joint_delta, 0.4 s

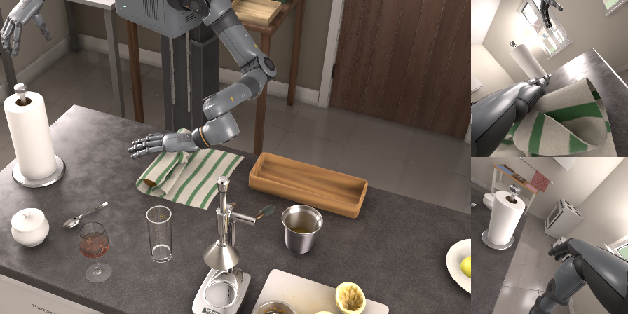R joints 81 50 -48 102 -119 99 -114, 546 -35 256, 0 0 -100, 99 -11 0, 96, tips 17 -13 122, 29 106 123, 6 107 125, -18 107 121. L joints -12 43 23 104 98 -72 -58, 472 404 -6, 24 -33 -91, -63 66 -40, 28, tips 58 -103 74, 33 -143 97, 6 -152 101, -22 -144 97. Torso joints 681. Camera 1460 1380 1149, -63 -45 -63, -61 79 3

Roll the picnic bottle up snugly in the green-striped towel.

R502497499496499500499500 L512516535425534453447499t500500500i500500500m500500500r500500500
